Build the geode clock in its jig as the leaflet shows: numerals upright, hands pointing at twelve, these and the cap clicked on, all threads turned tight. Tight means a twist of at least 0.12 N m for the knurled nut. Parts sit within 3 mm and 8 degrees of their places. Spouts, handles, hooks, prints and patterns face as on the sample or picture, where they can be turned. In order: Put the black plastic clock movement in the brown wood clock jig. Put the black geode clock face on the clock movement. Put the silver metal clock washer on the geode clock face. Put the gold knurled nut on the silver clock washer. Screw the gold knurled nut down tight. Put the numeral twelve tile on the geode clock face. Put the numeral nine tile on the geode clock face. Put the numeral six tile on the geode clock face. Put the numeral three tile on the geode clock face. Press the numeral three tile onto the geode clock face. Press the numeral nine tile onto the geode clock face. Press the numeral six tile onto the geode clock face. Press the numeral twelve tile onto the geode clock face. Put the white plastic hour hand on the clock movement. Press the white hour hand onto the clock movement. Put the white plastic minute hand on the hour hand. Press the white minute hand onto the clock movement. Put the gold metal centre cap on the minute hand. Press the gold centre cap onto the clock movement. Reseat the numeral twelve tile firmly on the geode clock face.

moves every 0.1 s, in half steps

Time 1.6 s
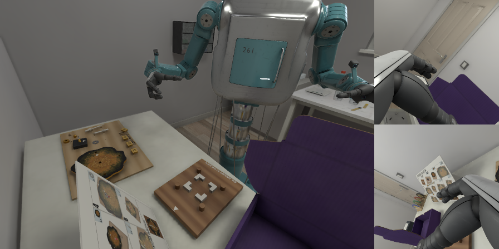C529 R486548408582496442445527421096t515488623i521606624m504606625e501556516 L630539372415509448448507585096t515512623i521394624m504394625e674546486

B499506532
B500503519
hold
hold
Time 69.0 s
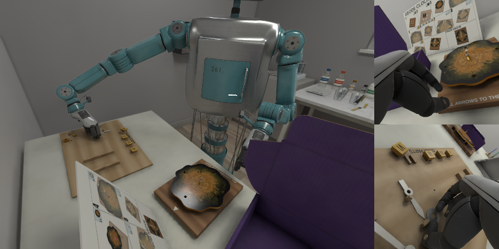C529 R396618421502600498582497443010t517528606i518563608m507543571e421541473 L546600365466593487535525590005t515468624i516439625m506456575e618584444

Rm500500497
R501502502
R503498501m500500497
R502492499
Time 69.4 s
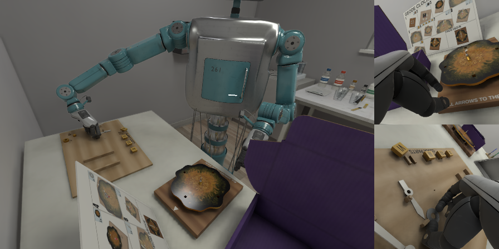C529 R396618422503600498582497443010t517528607i518563608m507543568e420540474 L546600365466593487535525590005t515468624i516439625m506456575e618584444

R500486500i501495498m500500497
R500480500t500501498i501496498m500501499
R501480502m500501501
R501488502t500501499m500500502
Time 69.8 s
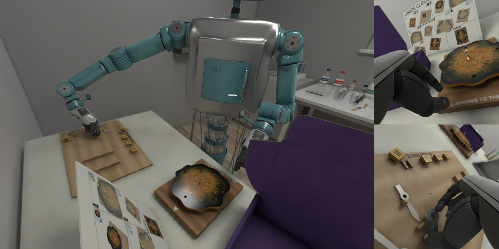C529 R396615422503600498582497443010t517528606i518563608m507544566e419538476 L546600365466593487535525590005t515468624i516439625m506456575e618584444

R500496500
hold
hold
R500490500
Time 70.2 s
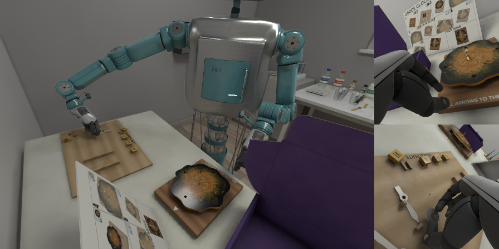C529 R396614422503600498582497443010t517528607i518563608m507544567e419538477 L546600365466593487535525590005t515468624i516439625m506456575e618584444

R500478500
R503462498
R510450493e487462525
R525442484
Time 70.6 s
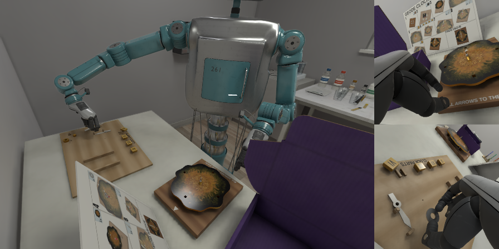C529 R397607421502600498582497443010t517528607i518563608m507544567e417533481 L546600365466593487535525590005t515468624i516439625m506456575e618583444

R545442473500502500500
R568448461
R584458450500504500500
R598474441497504499500
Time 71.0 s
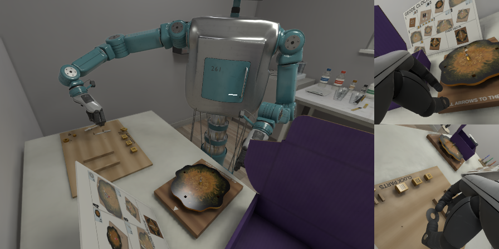C529 R410596413502600498581498441010t517528607i518563608m507544567e415526486 L546600365466593487535525590005t515468624i516439625m506456575e619583444

R605488437497504499500
R610498434499504498500
R610500434500506500500
R610500434e509522456
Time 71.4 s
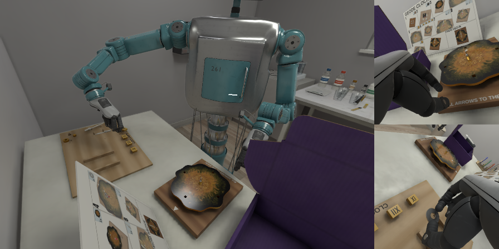C529 R433594399501600498579498439010t517528607i518563608m507544567e416529481 L546600365466593487535525590005t515468624i516439625m506456575e618583444

R610500434500504500500
R610500434499506498500
R610500434497506499500
R608500435498504501500
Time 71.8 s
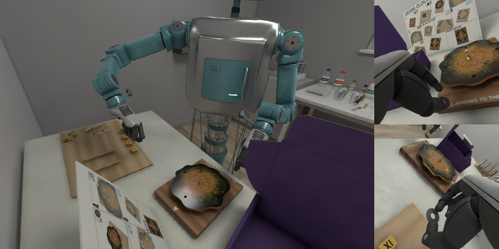C529 R457594385501600497577497436010t517528607i518563608m507544567e420536468 L546600365466593487535525590005t515468624i516439625m506456575e618583444

R608500435500504500500
R610502434500506500500e543522420
R610500434498506501500t500502498i500496499
R608500435498506501500
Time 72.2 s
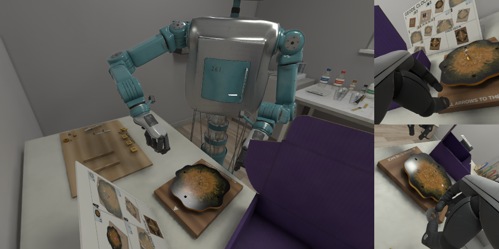C529 R480595371500600497575498433010t517528607i518563608m507544567e430541450 L546600365466593487535525590005t515468624i516439625m506456575e618583444

R608500435i500495498m500500499
R605500437498504501500t500503498
R598500441498504501500m500501498
R583510451498504501500
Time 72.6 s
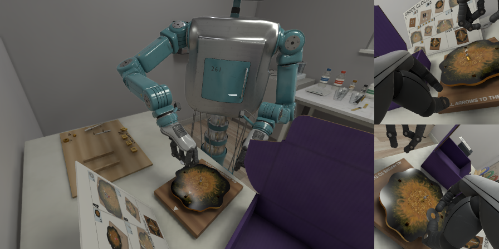C529 R503595357500600497572498431010t517529607i518563609m507544566e445544434 L546600365466593487535525590005t515468624i516439625m506456575e618583444

R565518460t500502498
R545526473499502498500
R528528484499502498500
R512526492
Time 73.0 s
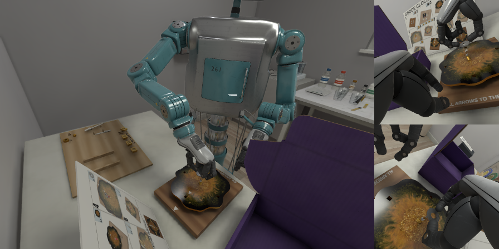C529 R513600351500600497571498430010t517529606i518563609m507545565e456546428 L546600365466593487535525590005t515468624i516439625m506456575e618583444

R503520498
hold
hold
hold
R498502501
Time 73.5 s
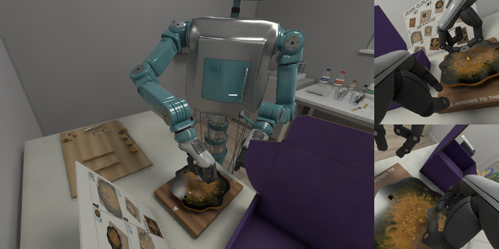C529 R514602351500600496571498430010t517529606i518563609m507545565e457547428 L546600365466593487535525590005t515468624i516439625m506456575e618583444

R498504501502500499500
R498508501
R500512500502500499500
R500518500
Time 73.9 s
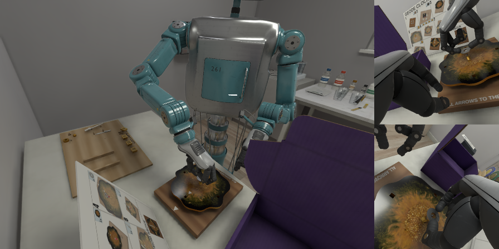C529 R513604351500600497571498430010t517529606i518563609m507545565e458548428 L546600365466593487535525590005t515468624i516439625m506456575e619583444

R500520500
R500520500
R500520500
R500516500
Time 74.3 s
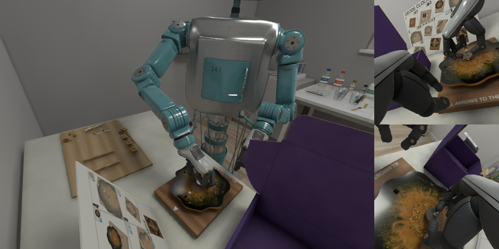C529 R513608351501600497571498430010t517529606i518563609m507545565e459550429 L546600365466593487535525590005t515468624i516439625m506456575e618583444

R500510500
R500504500
R500502500
hold
hold
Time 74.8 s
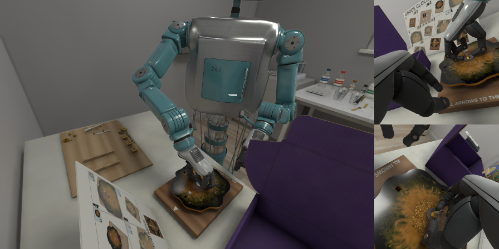C529 R513609351500600497571498430010t517529606i518563609m507545565e460550429 L546600365466593487535525590005t515468624i516439625m506456575e618583444

Rt500501500i501497499
Rt500501500i500499500
Rt500499500i500501500
Rt500498500i500502500
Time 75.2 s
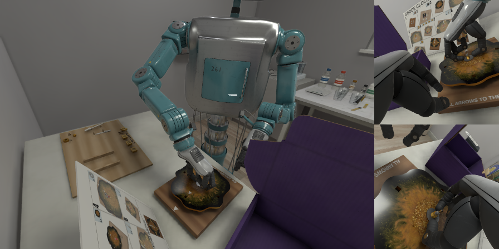C529 R513609351501600497571498430010t517529607i518563609m507545565e460550429 L546600365466593487535525590005t515468624i516439625m506456575e618583444

Rt500496501i500503500
Rt499496500i499504500
Rt500496499i499507499m500499503
Rt500499499m500499505
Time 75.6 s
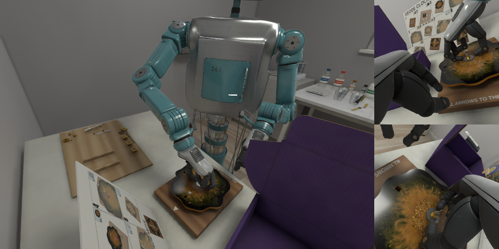C529 R513609351500600497571498430017t517524607i517568609m507544566e460550429 L546600365466593487535525590005t515468624i516439625m506456575e618583444

Ri500503499m500499507
Ri500500499m500500506
R500496500i500499500e496492498
R500488500i500499500
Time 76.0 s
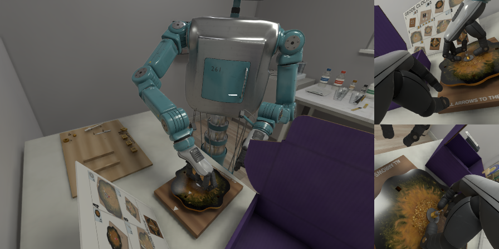C529 R513609351500600497571498430018t517524606i517571607m507544573e459550429 L546600365466593487535525590005t515468624i516439625m506456575e619583444

R500474500
R500462500
R499454498
R500454500
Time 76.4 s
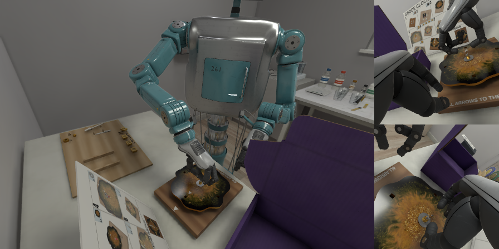C529 R513602351500600497571498430017t517524606i517570608m507544574e457547428 L546600365466593487535525590005t515468624i516439625m506456575e619583444

R500460500
R500470500
R500482500
hold
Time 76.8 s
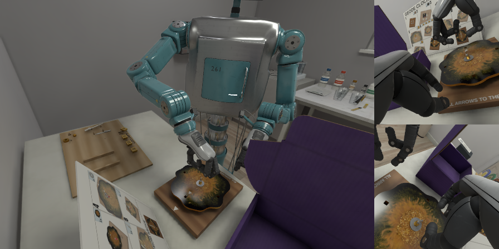C529 R513595351500600497571498430017t517524606i517570608m507544574e456544427 L546600365466593487535525590005t515468624i516439625m506456575e619583444

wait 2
Rt500499501i500501502
Rt501494509i499508511
Rt502481517i498521517
Rt499470516i499528514
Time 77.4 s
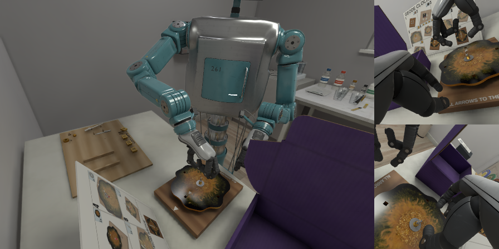C529 R513595351500600497571498430029t518518616i515580619m507544574e456544427 L546600365466593487535525590005t515468624i516439625m506456575e619583444

Rt500471508i500523506
Rt497481500i501512499
Ri500506498
hold
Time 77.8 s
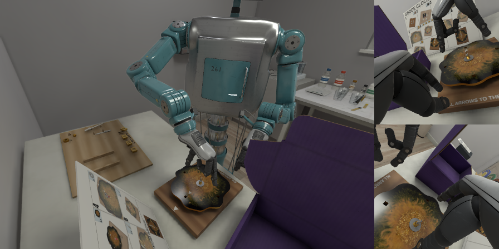C529 R513595351500600497571498430068t516489623i515601625m507544574e456544427 L546600365466593487535525590005t515468624i516439625m506456575e619583444

hold
hold
R492500503500502500500t499509501i500494501
R481500508500504500500t499515501i500488501
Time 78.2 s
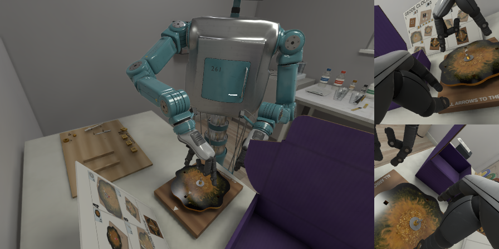C529 R512595351500600497570498429063t515493624i515598626m507544574e455544428 L546600365466593487535525590005t515468624i516439625m506456575e619583444

R463500517500508500500t500515501i500489500
R446498523500514500500t500512500
R427500531500518500500t500512500i500493499
R411500539500522500500t500513500i500489500e430494555
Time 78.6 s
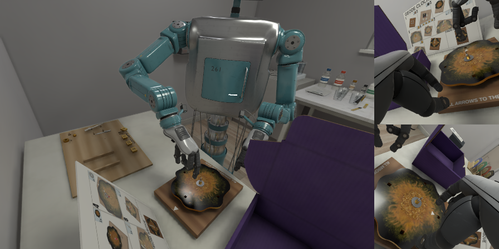C529 R499595357500600497562498422041t515509624i515587625m507544574e446545434 L546600365466593487535525590005t515468624i516439625m506456575e619583444

R397500543502524499500t500512500i500487500
R392500546502526499500t500510500i500488500
R390498547503528501500t500499500i500499500
R390498547501528502500t500504499i500495499m500500499
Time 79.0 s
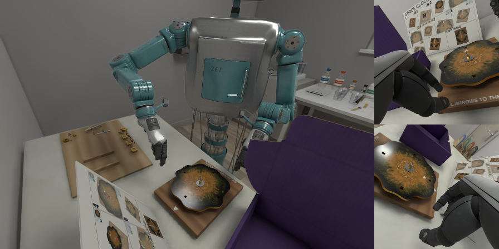C529 R476594366500600498545498411027t515518625i515576625m507544574e431543449 L546600365466593487535525590005t515468624i516439625m506456575e619584444

R389498546500526500500t500501500i500496500m499500501
R389500546502526499500t500504500
R389500546502528499500t500501500i500500501
R390500547501528502500t500506499i500495499m500500499
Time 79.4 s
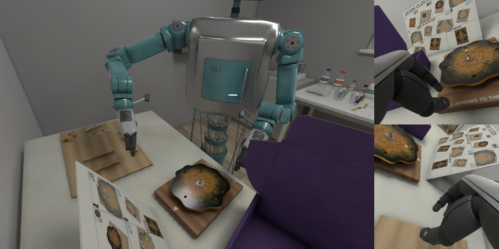C529 R452594376500600498526498404022t515521624i515573626m506544574e421538466 L546600365466593487535525590005t515468624i516439625m506456575e619584444

R390498547501526502500t500501500i500498500m501500500e470458565
R389498546502526499500t500504500i500494499m500500499
R387498547502528499500t500499500i500501500m500500501
R388500548500528500500t500499500
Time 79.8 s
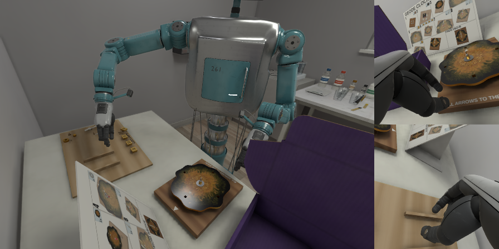C529 R428594387500600499507499400017t515524624i515569625m506543574e416529479 L546600365466593487535525590005t515468624i516439625m506456575e619583444

R389500546500526500500
R389500546500526500500
R389500546501528502500
R389500546501528502500
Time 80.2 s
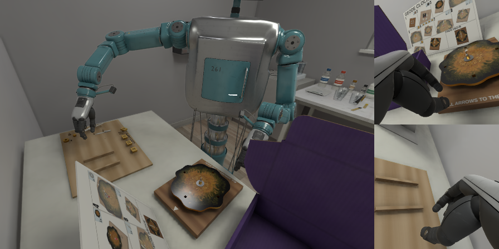C529 R405594397499600499486499401019t515523624i515571625m506544574e414523488 L546600365466593487535525590005t515468624i516439625m506456575e619583444

R390500547502528499500
R390502547502526499500
R395506544500524500500
R405512540500524500500
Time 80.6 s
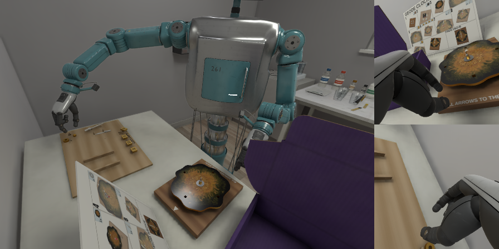C529 R382595406500600500468500405020t515523624i515571625m506544574e414520491 L546600365466593487535525590005t515468624i516439625m506456575e619583444

R424522533501520502500
R441530524501514502500
R460534516500510500500
R478536510500506500500
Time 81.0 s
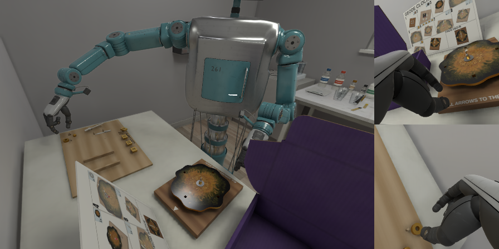C529 R370601411501600500458500409020t515523624i515571625m506544574e415524489 L546600365466593487535525590005t515468624i516439625m506456575e619583444

R489528505
R496518500
R500510500
hold
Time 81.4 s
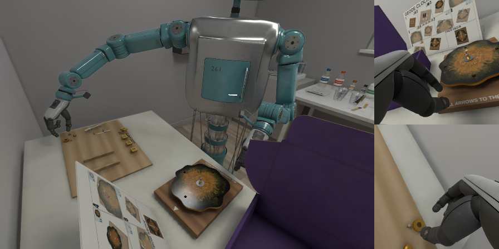C529 R369605411500600500458500409020t515523624i515571625m506544574e415527488 L546600365466593487535525590005t515468624i516439625m506456575e619583444

hold
hold
R500504500
R500512500
R502520499
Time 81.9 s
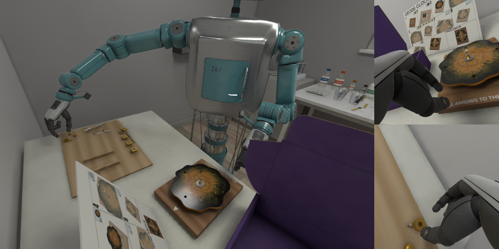C529 R370606411500600500458500409020t515523624i515571625m506544574e415527487 L546600365466593487535525590005t515468624i516439625m506456575e618583444

R502526499
R500528500
R500528500
R500522500
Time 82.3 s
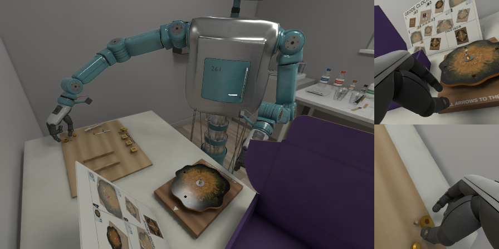C529 R370612411500600500458500409020t515523624i515571625m506544574e416531485 L546600365466593487535525590005t515468624i516439625m506456575e618583444

R502516499
R498508501
hold
hold
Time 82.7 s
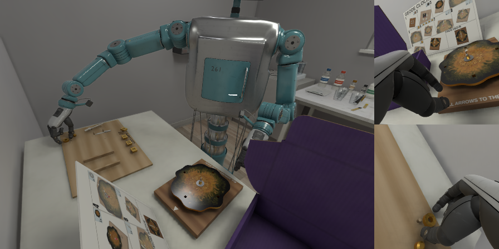C529 R370614411500600500458500409020t515523624i515571625m506544574e417533484 L546600365466593487535525590005t515468624i516439625m506456575e619583444

hold
Rt500504500i500496500
R502502499
Rt500504500
Rt500504500i500496500
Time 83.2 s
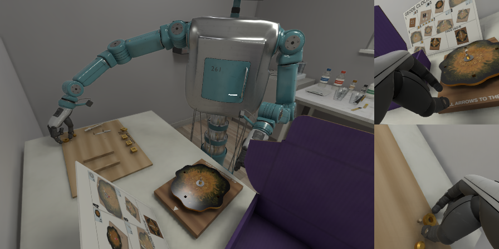C529 R370614411500600500458500409015t515526624i515568625m506543574e417533484 L546600365466593487535525590005t515468624i516439625m506456575e618583444

Rt500504500i500501500
Rt500504500
Rt500504500
Rt500504500
Rt500505500
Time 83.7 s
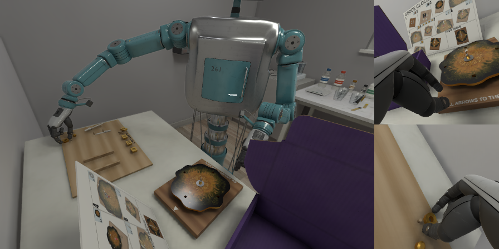C529 R370614411500600500458500409012t515529625i516569625m506544574e417533484 L546600365466593487535525590005t515468624i516439625m506456575e619583444

Rt500505500
Rt500505500
Rt500506500
Rt500506499
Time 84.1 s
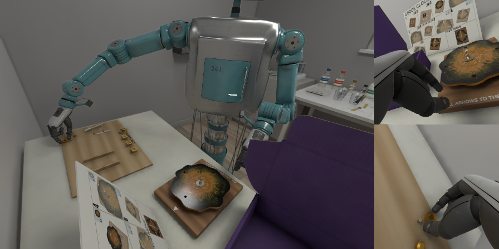C529 R370614411500600500458500409008t515533625i516569625m506544574e417532484 L546600365466593487535525590005t515468624i516439625m506456575e618583444

Rt500507499
Rt500503499i500499500
Rt500506498i500494499m500500498
Rt501506498i501492499m500500497
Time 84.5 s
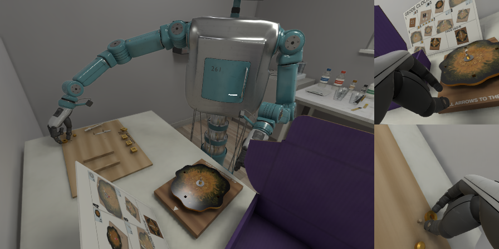C529 R370614411500600500458500409006t515535624i515569625m506544573e417532484 L546600365466593487535525590005t515468624i516439625m506456575e618583444

Rm500500497
Rt501507498m500500497
Rm500500497
Rm500500497
Rm500500497
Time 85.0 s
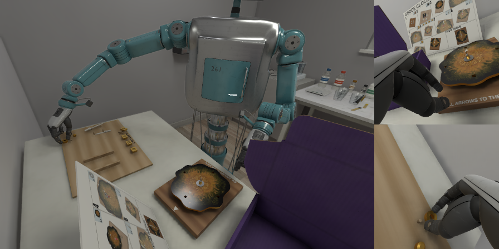C529 R370614411500600500458500409005t515535624i516568626m506544568e417533484 L546600365466593487535525590005t515468624i516439625m506456575e619583444

hold
R500498500t501506498m500500497
R500490500
R500474500
R504456500
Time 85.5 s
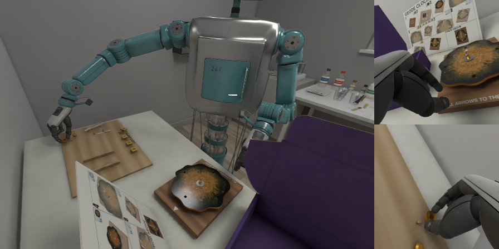C529 R370611411500600500458500409002t515538623i516565625m506544565e416531485 L546600365466593487535525590005t515468624i516439625m506456575e619583444

R517446494500494500500t500505499i500497499m500501499
R532444487500488500500
R548446478500484500500t499498502i499499501m500500509
R540466484500488500500t499498502i499500501
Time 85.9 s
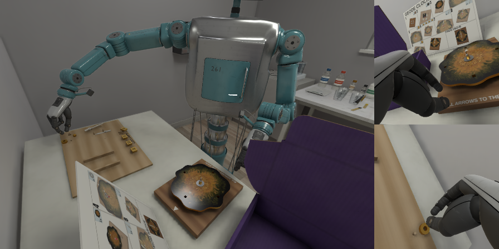C529 R376600409500600500465500406000t515542623i516563625m506544566e414523490 L546600365466593487535525590005t515468624i516439625m506456575e619583444

Rt499500502i499499501
Rt500503500i500496500
R500500500i500495500
Rt500492500i500499500
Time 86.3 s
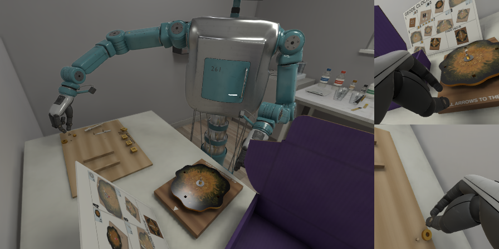C529 R379598408500600500467500406000t515542624i516559625m506544574e414522490 L546600365466593487535525590005t515468624i516439625m506456575e618583444

Rt500485500i499507500
Rt500481500i499512500
hold
hold
